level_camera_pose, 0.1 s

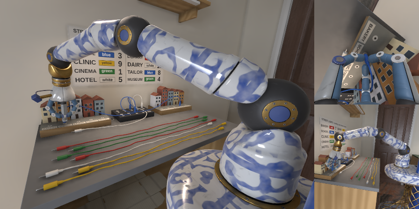R -385 223 579, -15 98 16, -56 -22 80, 13, tips 0 -14 141, 14 4 132, -15 5 132. Base. Camera 279, 1 25 97, 100 -4 0
R404556395485598516444478580013t500500500i500500500m500500500 B500500500

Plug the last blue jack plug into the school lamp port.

R403554395486599508444485581033t500490494i508507500m492507500
